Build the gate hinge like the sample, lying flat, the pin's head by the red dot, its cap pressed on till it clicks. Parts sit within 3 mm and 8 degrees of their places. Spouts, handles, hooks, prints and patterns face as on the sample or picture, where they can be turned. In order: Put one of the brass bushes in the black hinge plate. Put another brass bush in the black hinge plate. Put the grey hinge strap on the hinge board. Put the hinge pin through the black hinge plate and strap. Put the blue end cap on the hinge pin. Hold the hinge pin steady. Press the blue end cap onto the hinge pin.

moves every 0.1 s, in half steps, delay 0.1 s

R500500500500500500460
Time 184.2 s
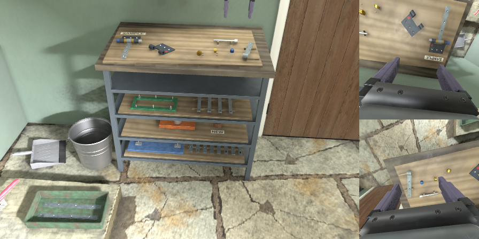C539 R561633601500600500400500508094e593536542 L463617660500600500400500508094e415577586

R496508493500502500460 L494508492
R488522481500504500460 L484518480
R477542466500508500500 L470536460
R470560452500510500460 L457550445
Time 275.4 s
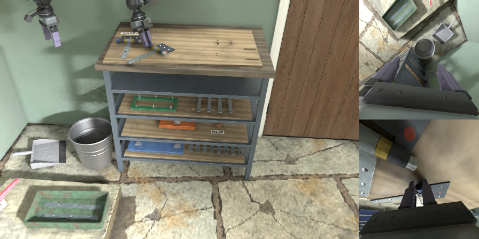C539 R458686639530590468573500568024e484587604 L348669611500600500435500576094e344561540

hold
hold
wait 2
R495478503 L500500500500500500460
R495456503502504499469e495512468 L500500500500500500460
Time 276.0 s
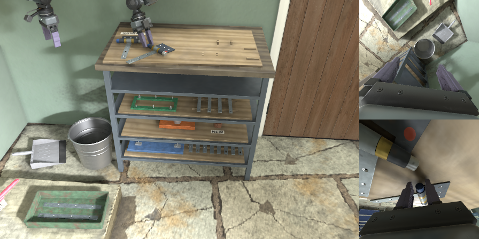C539 R458682639530590468573500568031e483587603 L348669611500600500435500576094e344561540

R500452498512526494500e498522438 L500500500500500500460
R513458487521552488500 L504500501500502500500
R524476477526568484500 L521502505500508500460
R527494473528574484500 L544504512500518500460
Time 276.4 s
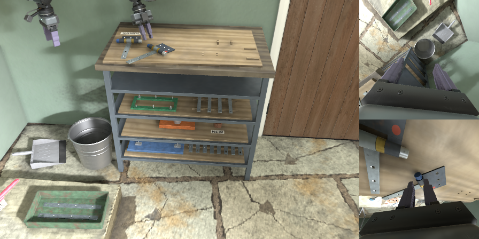C539 R460675637526592471591487539010e484592587 L350669612500600500437500578060e343562541

R527500473528576484500 L577504524500530500460
R527500473528576486500 L600506531500540500460
R524502475527576488500 L613508534500546500469
R525502473525578489500 L618508533500550500500
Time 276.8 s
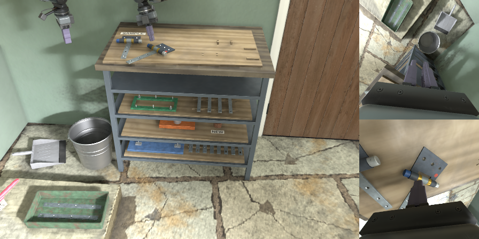C539 R465675631521595478594474478000e493593573 L371671618500600500462500592003e334568551

R525502473525578491500 L619506536500550500500
R524502475522578493500 L619508534500550500500
R526502475522578495500 L621508534500550498500
R524502475520580494500 L619506534499550498500
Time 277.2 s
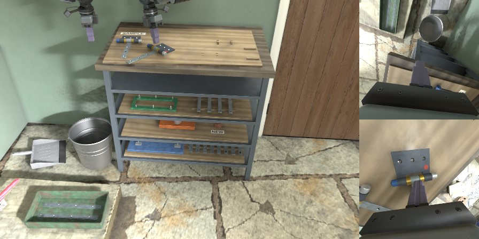C539 R471676625514598484562479424000e500592560 L397673626500600501500499600000e332581575

R525502471519580496500 L622506532498550500500
R525500473519580498500 L621508534500548500500
R527500473516580500500 L621508536500548498500
R524502475514580501500 L621506536499548498500
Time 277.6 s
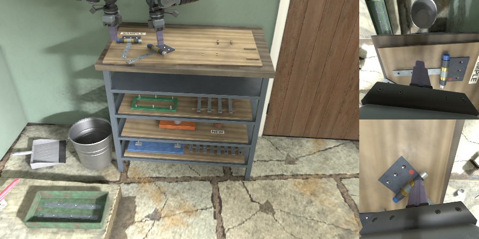C539 R477676619508599491504491401000e503588546 L423674634500600501537500593000e347591594

R522502474514580501500e475482439 L618506533498548500500
R524502475512580503500e463482440 L612506532500546500500
R522506474509576504500e452484448 L590512527500538498500
R519514478509568504500e448486459 L571520523500530498500
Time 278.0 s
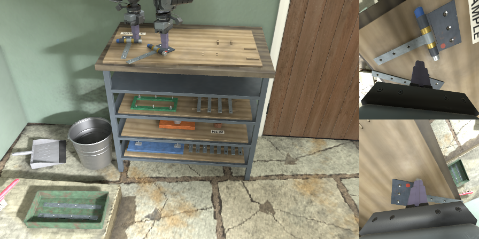C539 R482677613502600497446498416000e495584534 L448676641500600500566500575000e368594607

R512530482505548503500e457494482 L544534512500520500500
R506544491504526501500e475502502 L523542507500510500500
R502542500502510500500 L510538502
R498530501500502500500 L505528497
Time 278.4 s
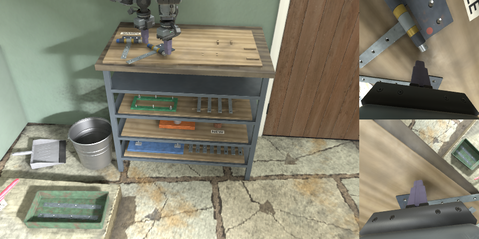C539 R484685611500600500427500432000e488584533 L454684643499600500573500568000e378592613

R495516505 L505516495
R492504508 L508504492499500498500
hold
R497500503
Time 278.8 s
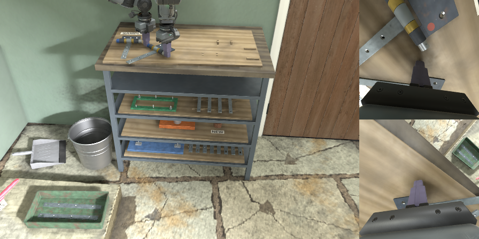C539 R483687612500600500427500432000e488585535 L455687642500600500573500568000e379592613

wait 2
R494498507504498501500 L506498493
R491496512 L511498488499502498500
R486496517503498503500 L516496483
R482494523505498505500 L521494480497504495500
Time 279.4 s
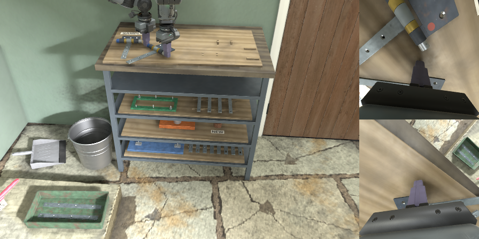C539 R483687612501600500427500432000e489585535 L455687642500600500573500568000e379592613

R479492528509498504500 L527494473
R474490533509496504500 L531494470496504493500
R473490535509496506500 L534492469
R471490536 L534492467494504490500
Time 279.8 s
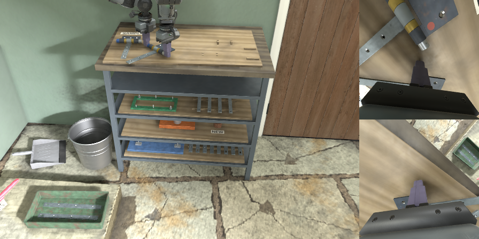C539 R483686612501600500427500432000e489585535 L455686642499600500574500568000e379592614

hold
R472492533 L532492468494504490500
R478494526509498506500 L524494477496502493500
R484496515505500505500 L516498485495500495500
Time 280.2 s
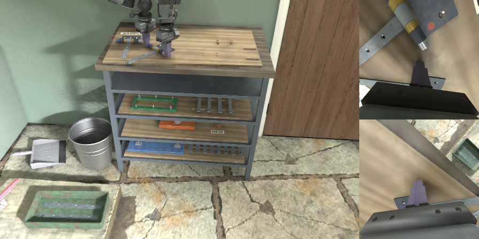C539 R483686612501600500427500432000e489585535 L455686642499600501574500567000e379592614

R488498507503500505500 L510500492497500495500
R493500503503500503500 L503500497497500497500
R495500503 L500500498
hold
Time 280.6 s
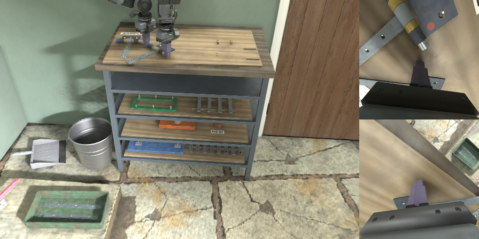C539 R483687612501600500427500432000e489585535 L455686642500600500574500568000e379592614

hold
R503496495500500502540 L495498503500498500540
R509490488500500500540 L490492510500498500540
R514472483500500500540 L484474517500500500540
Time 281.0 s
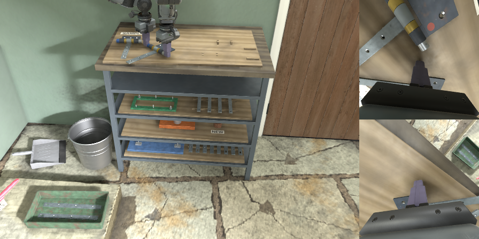C539 R484686612500600500427500432000e489585533 L455686643500600500573500568000e378592614

R517454481500500500540 L483452519500500500540
R517442481500498500540 L481442518500500500540
R519440482500500500540 L483440519500500500540
R514452485500500500530 L486452515500500500531
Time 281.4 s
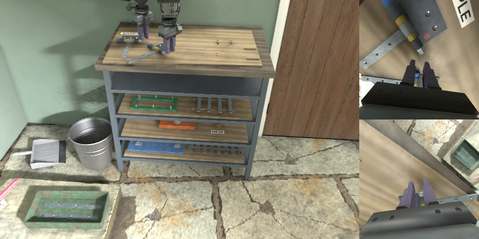C539 R487675608500600500427500432037e488580525 L451675646500600500573500568036e372593611

R509468490 L491466510
R505484495 L495482505
hold
hold
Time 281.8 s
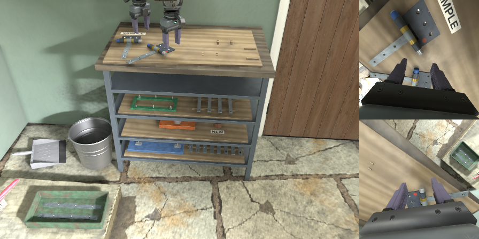C539 R489669606500600500427500432060e487578522 L449669648500600500573500568060e371593609

R500500500
hold
hold
hold
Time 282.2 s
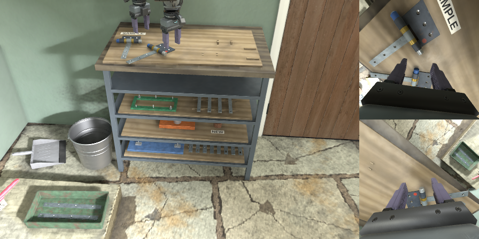C539 R489669606500600500427500432060e487578522 L449669648500600500573500568060e371593609

hold
hold
hold
hold
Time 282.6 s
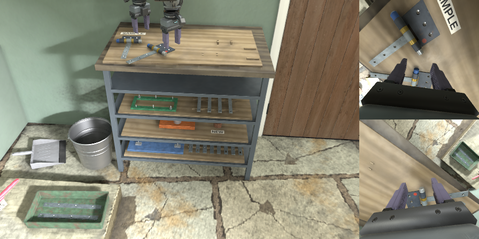C539 R489669606500600500427500432060e487578522 L449669648500600500573500568060e371593609

done
